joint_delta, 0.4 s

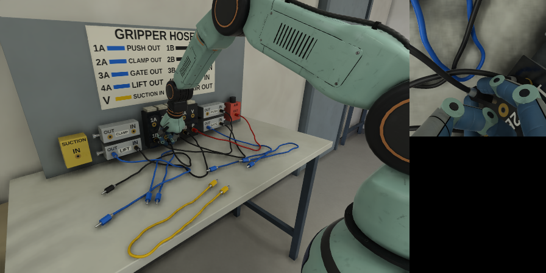R joints 1 51 74 3 24 -4, 695 -14 53, 40 1 -92, 92 1 40, 20, tips 0 28 100, 11 1 145, -14 -1 144. Torso joints 281. Base. Camera -42 385 413, 72 -58 -37, -63 -78 -1

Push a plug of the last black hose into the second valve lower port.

R504512461502527495485t500500501i482497491m518500491 B500500500
